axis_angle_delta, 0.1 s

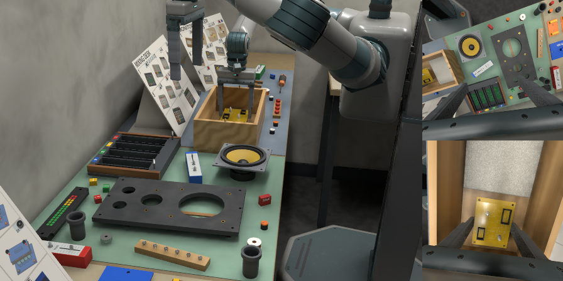R 492 7 824, 0 0 -100, 99 17 0, 93. L 482 470 1120, 0 0 -100, 0 100 0, 128. Base. Camera 29 1524 1451, 31 -85 -42, -94 -35 1

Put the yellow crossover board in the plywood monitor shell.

right position: 0.0 0.1 -0.5; rotation: 1.00 -0.06 0.05 0.1; gripper: 8.3
left position: 0.0 0.0 0.0; rotation: 0.71 -0.70 0.00 0.1
